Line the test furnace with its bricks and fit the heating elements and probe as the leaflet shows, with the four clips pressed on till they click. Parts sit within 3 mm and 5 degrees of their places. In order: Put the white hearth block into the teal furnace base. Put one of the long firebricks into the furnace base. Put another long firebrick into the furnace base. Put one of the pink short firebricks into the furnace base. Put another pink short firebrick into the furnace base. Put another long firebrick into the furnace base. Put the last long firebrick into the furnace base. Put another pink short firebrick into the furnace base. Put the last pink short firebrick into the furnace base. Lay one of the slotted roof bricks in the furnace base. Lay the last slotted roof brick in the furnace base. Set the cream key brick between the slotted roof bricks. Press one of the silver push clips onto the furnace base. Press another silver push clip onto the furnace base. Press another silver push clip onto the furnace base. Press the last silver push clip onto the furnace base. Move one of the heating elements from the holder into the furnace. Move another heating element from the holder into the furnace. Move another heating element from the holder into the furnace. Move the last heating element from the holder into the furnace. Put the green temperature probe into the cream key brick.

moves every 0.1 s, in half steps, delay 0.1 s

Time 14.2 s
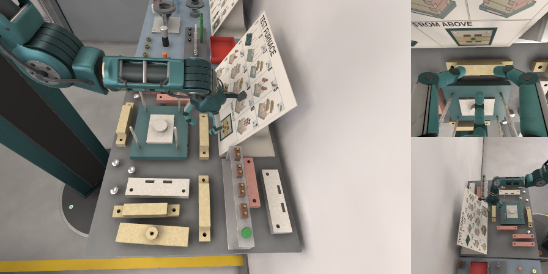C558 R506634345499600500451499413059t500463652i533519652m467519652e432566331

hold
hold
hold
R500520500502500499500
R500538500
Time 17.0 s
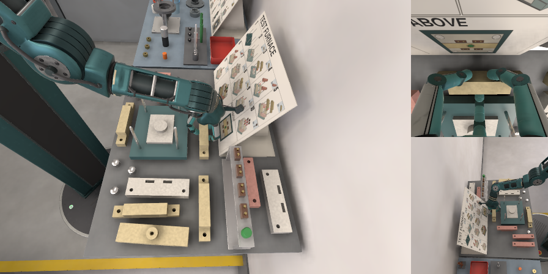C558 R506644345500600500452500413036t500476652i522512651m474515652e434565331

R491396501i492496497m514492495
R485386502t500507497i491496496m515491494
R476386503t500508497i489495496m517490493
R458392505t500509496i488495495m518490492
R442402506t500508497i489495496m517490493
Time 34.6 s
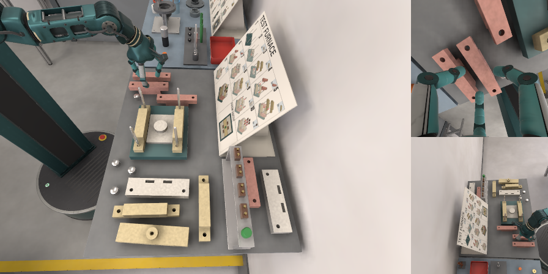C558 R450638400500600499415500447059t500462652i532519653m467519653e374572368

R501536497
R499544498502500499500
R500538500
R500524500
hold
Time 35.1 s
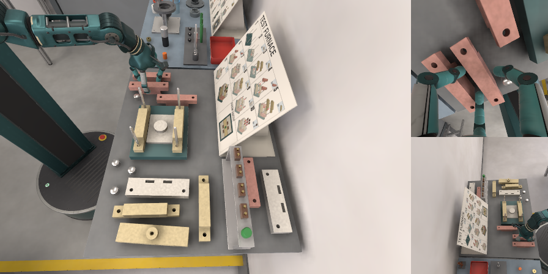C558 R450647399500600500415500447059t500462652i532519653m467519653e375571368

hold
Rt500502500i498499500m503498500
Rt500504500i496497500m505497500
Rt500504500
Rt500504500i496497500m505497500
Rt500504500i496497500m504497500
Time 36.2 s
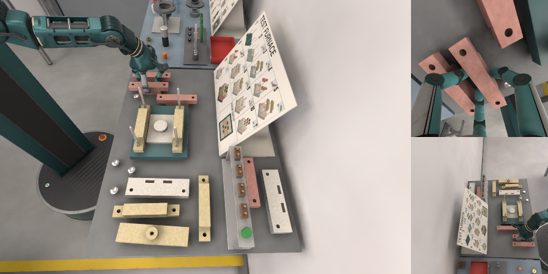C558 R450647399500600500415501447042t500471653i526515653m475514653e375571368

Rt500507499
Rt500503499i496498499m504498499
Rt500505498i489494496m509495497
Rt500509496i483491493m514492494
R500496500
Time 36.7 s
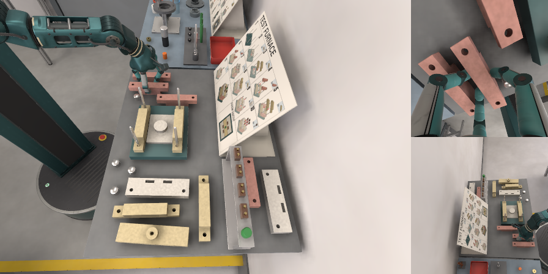C558 R450647399500600500415500447037t500476652i526515653m478513652e375571368

R502476496t500507497i486492494m507496497
R507450488t500506498i487493495m506497498
R517428470i486492495m506498498
R524418452i484491494m507497498
R531412440t500507497i483490493m509497497
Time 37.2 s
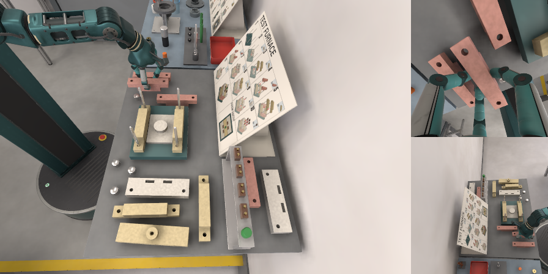C558 R452636395501600500415501447034t500477652i526515653m480512651e374572366

R532408439501502502500t500509497i481489492m510496496
R534406438t500509496m511496495
R534408438i483489492m511496495
R536410437m511497495
R533420436m510497496
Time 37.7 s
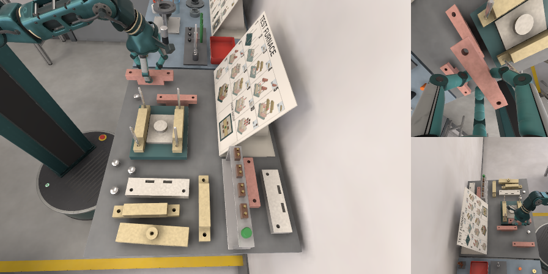C558 R461613380500600501415501448033t500478651i526515653m481511651e383569363

R531462440498502501500i483489492m510498496
R528508447t501507497i482489492m510498496
R517538468t501507497i482489492m510498496
R506542487t501507497i482489492m510499496
R499530498t501507497i482489492m510499497
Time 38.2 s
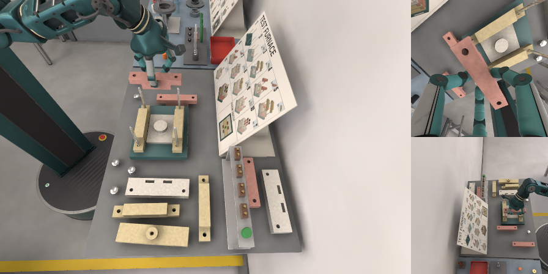C558 R467609368500600501414500449033t500479651i526515653m481511651e388567359

R498512501t501507497i482489492m510499497
Rt501507497i482488492m510500497
Rt501507497i482488492m510500497
Rt501507497i482488492m510500497
R500502504494500499500t501507497i482488492m510500497
R503506508490498499500t501507498i482488492m510500497
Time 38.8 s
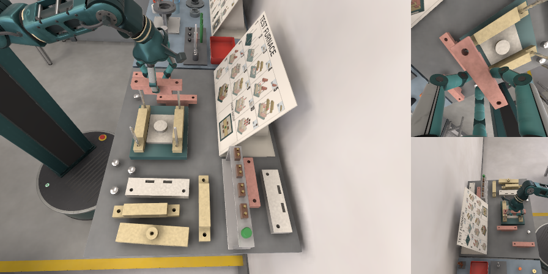C558 R467613367500600500414500449033t500479651i526515653m481511651e387567359

R500514507t501506498i482488492m510501497
R499522503t501507497i482488492m510501497
R500534500t501507497i482488492m510501497
R500542500t501507497i482488492m510502497
R500558500t501506497i482488491m510502497
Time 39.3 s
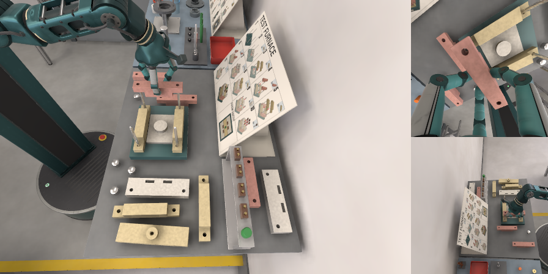C558 R468618368500600496415498448033t500479651i526515653m481511651e387568361

R500572500t501506497i482488491m510502497
R500576500t501506497i482488491m510502497
R500570500t501507497i482487491m510502497
R499554498t501507497i482487491m510502497
R499534498t501506497i482487491m510502497
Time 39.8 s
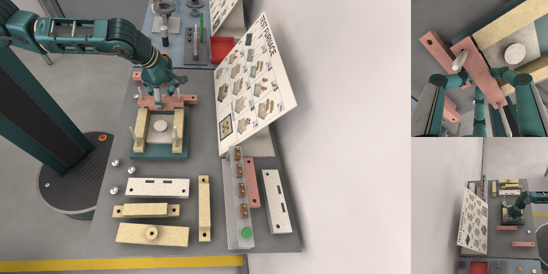C558 R468637368500600496415498448033t500478651i526515652m481511651e388567361

R500516500t501506497i482487491m510502497
Rt501506497i482487491m510502497
Rt501506498i482487491m510503497
Rt501507498i482487491m510503497
Rt501505498i487490494m506500498
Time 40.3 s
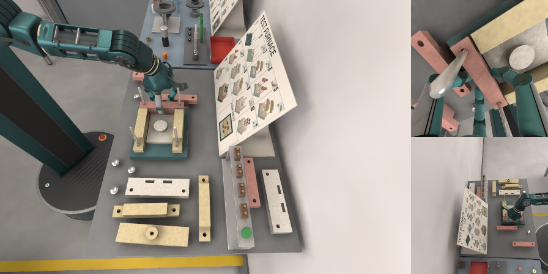C558 R468640368500600496415498448033t500478651i526515653m481511651e388567361

Rt500502499i495496498m503501499
Rt500499500i501500500m499500500
Rt500498500
Rt500498500i501500500m498501500
Rt500497500i501501500m498501500
Rt500492500i504502500m493504501
Rt500490500i505503499m490506501
Rt500493501i503502500m492505501
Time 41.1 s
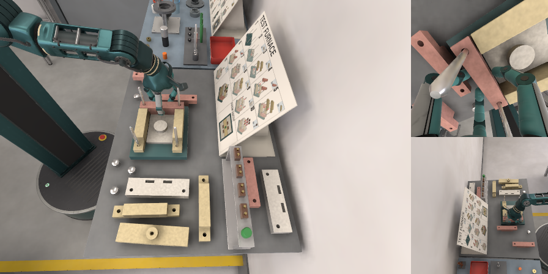C558 R468640368500600496415498448049t500469651i532518653m474515652e388567361

Rt500496501i499500500
R500496500
R500472500i498499500
R498444501t500497500i501501500m497502500
R490414511500492500500
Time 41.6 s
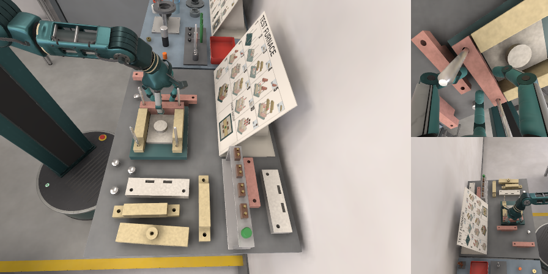C558 R468634368500600496415498448055t500465652i531518653m469518652e387568361

R479400523499482503500
R461408546499466503500
R441432568500450504500
R425466583502438503500
R420492591502432503500
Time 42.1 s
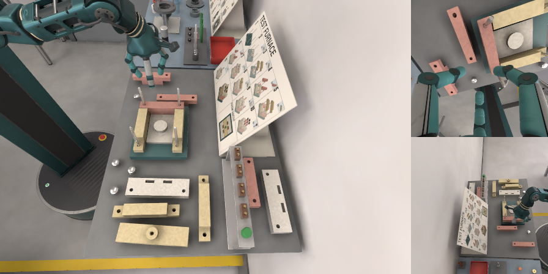C558 R456615381501600496436498423059t500463652i533519653m467519652e380570363

R418512595502430503500
R418520595502430503500
R415524594502430503500
R417522593502430503500
R418522595502430503500
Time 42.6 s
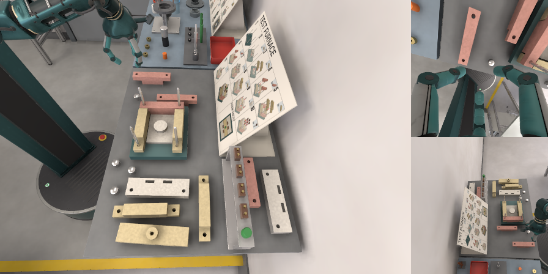C558 R437619402501600497486497401059t500463652i533519653m467519652e373572366

R418522595503430505500
R417522593502430503500
R417522593504430502500
R418522595504430502500
R418522595504430502500
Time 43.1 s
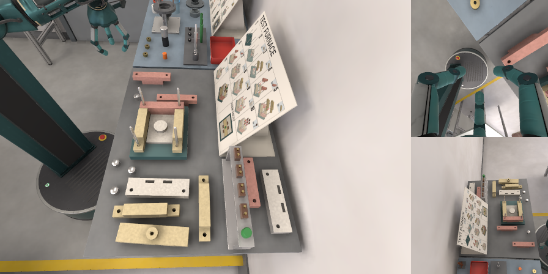C558 R416624426501600498546498411059t500463652i533519653m467519652e370572372

R422520590504432502500
R427518582504438502500
R441514568501450502500
R456512550501464502500
R477506527501480502500
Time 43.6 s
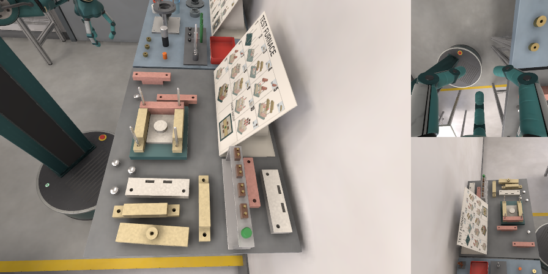C558 R398629446501600499585499447059t500463652i533519653m467519652e372569384

hold
hold
hold
hold
hold
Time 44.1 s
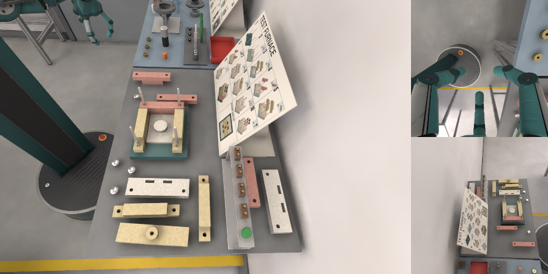C558 R396629448500600500588500452059t500463652i533519653m467519652e372568386

B507500500
B519500500
B533500500
B545500500
B556500500
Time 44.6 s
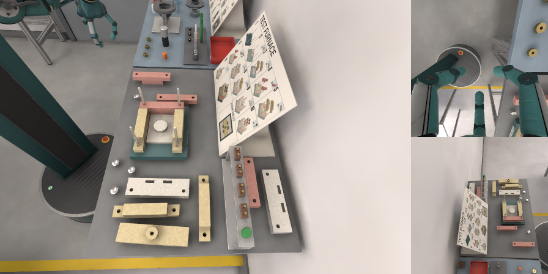C558 R402629443500600500588499452059t500463652i533519653m467519652e378568383

B563500500
B566500499
B566500499
B563500500
B557500500
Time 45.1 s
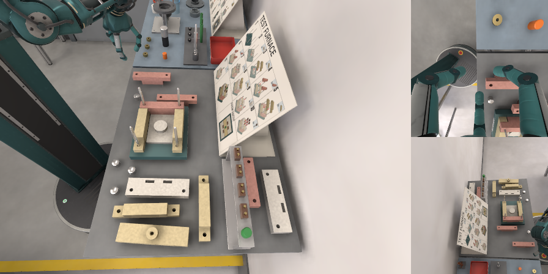C558 R433629423500600500588500452059t500463652i533519653m467519652e409568361

B548500500
B536500500
B523500500
hold
hold
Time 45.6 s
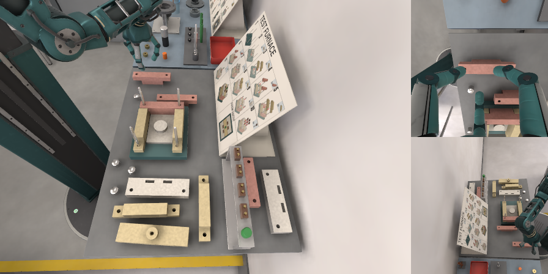C558 R447629413499600500587501452059t500463652i533519653m467519652e423568352

hold
hold
hold
hold
hold
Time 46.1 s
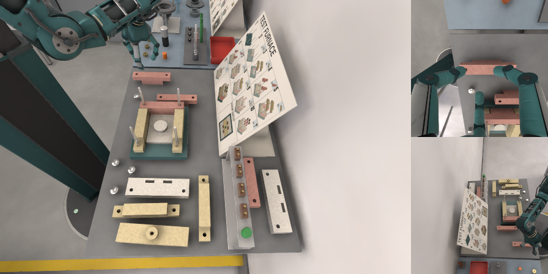C558 R446629414500600500588500452059t500463652i533519653m467519652e422568352

hold
hold
hold
R500502500
R502518499
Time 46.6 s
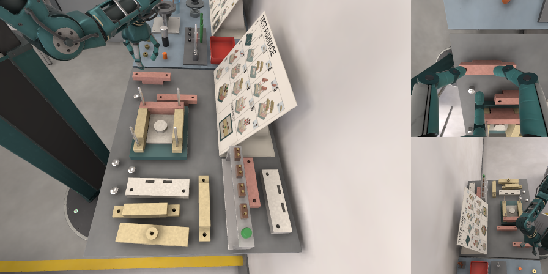C558 R446630414500600500587500452059t500463652i533519653m467519652e422568352

R502536499
R501544502
R499538503
R501522502
hold
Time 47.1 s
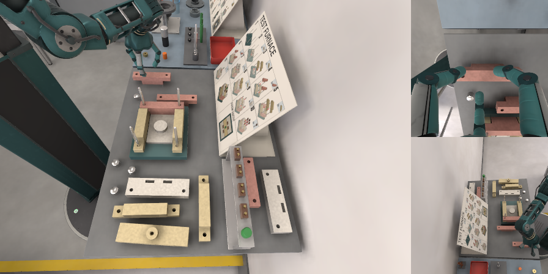C558 R446638414500600500588500452059t500463652i533519653m467519652e423568353

hold
hold
R497518499
R497536499
R499542498
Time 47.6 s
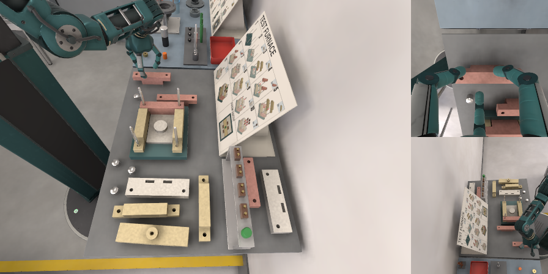C558 R446642414500600500587500452059t500463652i533519653m467519652e424567354

R500536500t500502500i497498500m502499500
R500522500t500504500i495497500m504498500
R500508500t500504500
Rt500504501i495497500m503498501
Rt500504501i495497500m503498501
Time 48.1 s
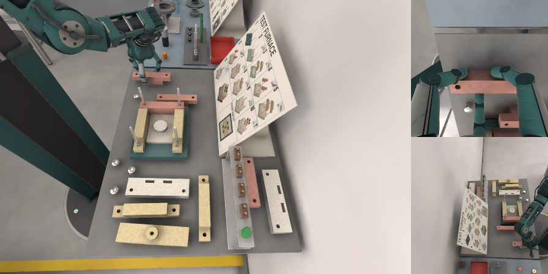C558 R446647414500600500588500452050t500467652i528516653m470517652e425566355

Rt500505500i495497500m504498500
Rt500506500i495497500m505497500
Rt500506500i495497500m505497500
Rt500506500i495497500m501500500
Rt500500499i494497499
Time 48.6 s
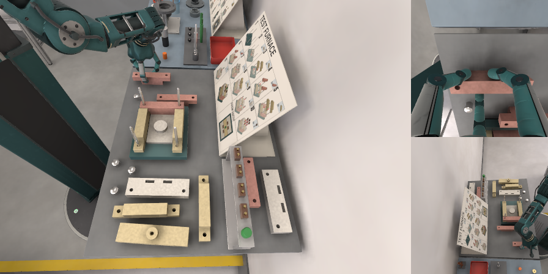C558 R446647414500600500588500452039t500474653i523513653m473515653e425567355

Ri493496499
hold
Ri494496499
Ri493496499
Ri493496499m502499499
Ri492496498
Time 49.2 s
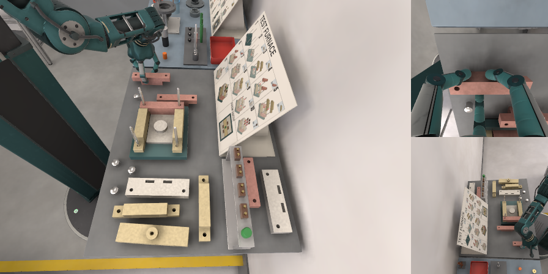C558 R446647414500600500588500452037t500473652i518510654m471517653e425567355

Ri492495498
Ri492495498m502499499
hold
Ri492495498m502499499
Ri492495498
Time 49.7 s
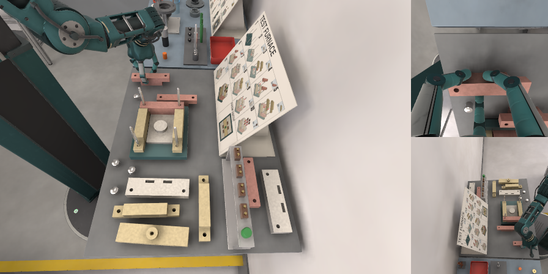C558 R446647414500600500588500452036t500473652i514508654m469518653e425567355

Ri492495498m502499499
hold
Rt500504499i491495495m509495498
Rt500509497i486492491m515491495
Rt500511496i483490488m520489493
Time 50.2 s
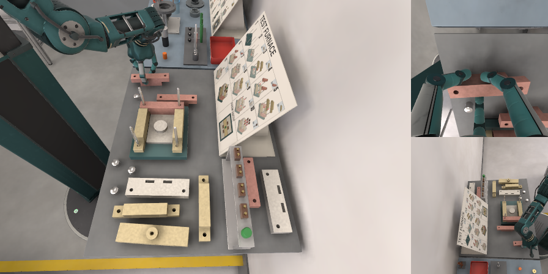C558 R446647414500600500587500452033t500474652i509505654m467519653e425567355

hold
hold
hold
hold
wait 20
R500494500
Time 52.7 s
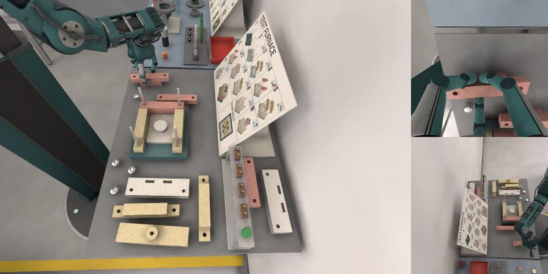C558 R446647414500600500587500452024t500485648i507504652m467519653e425567355

R500470500
R501440497500496500500
R504406488502486499500
R510390479503476498500
R532400494516462488500
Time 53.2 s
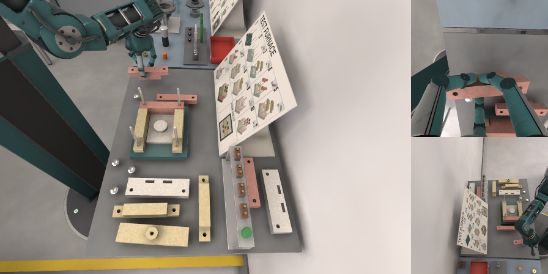C558 R446633412500600501590500457024t500485648i507504652m467519653e422568351

R556424514529448475500
R574448527536440463500
R583464526533440455500
R583476511524438449500
R584480494512438445500
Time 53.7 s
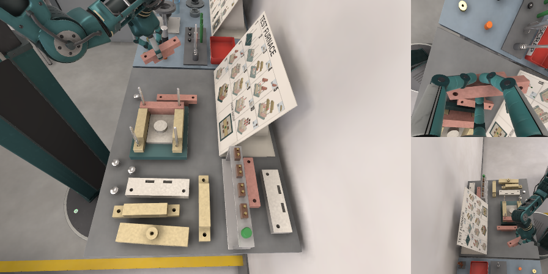C558 R463617417521593531598478500024t500485648i507504652m467519653e425568350

R580480473499436442500
R578480455487438439500
R572480435474438441500
R569476418465440444500
R557472402455442448500
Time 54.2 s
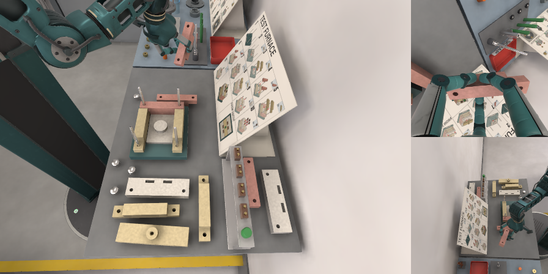C558 R482612409541580544566441546024t500485648i507504652m467519653e424569347

R545470391448444455500
R526470381440444465500
R511472375437446476500
R491480373438446492500
R474486377439446505500
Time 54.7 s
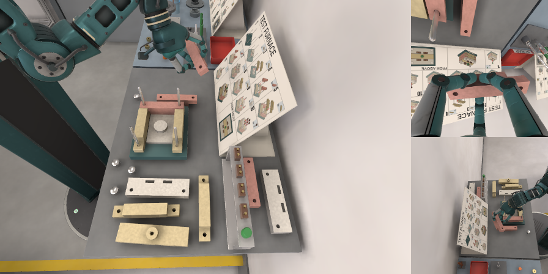C558 R492604377548583529505464593024t500485648i507504652m467519653e417573337

R454492382444446519500
R438496388450446529500
R426500395458444538500
R423502402466442543500
R442498409476434537500
